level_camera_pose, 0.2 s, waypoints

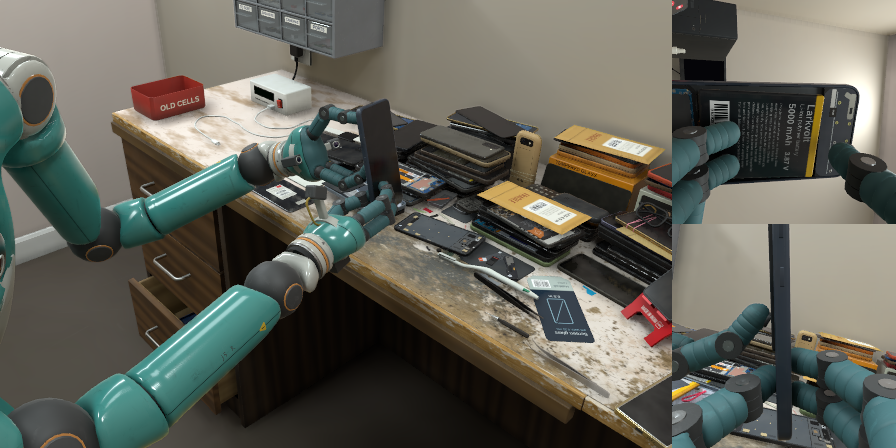R 62 430 796, 59 -13 80, 75 -29 -60, 2, tips 0 -10 145, 12 9 146, -12 8 146. L 38 367 841, 73 -41 -55, -30 -91 28, 55, tips 0 37 146, 12 -35 146, -12 -36 147. Camera 560, 0 52 86, 100 0 0
R516607449559487580575471440002t500500500i500500500m500500500 L510592460573459445470409528055t500500500i500500500m500500500

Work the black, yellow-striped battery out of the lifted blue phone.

R516607449559487580575471440000t500523487i500481490m500483492 L509592461573458446468409528056
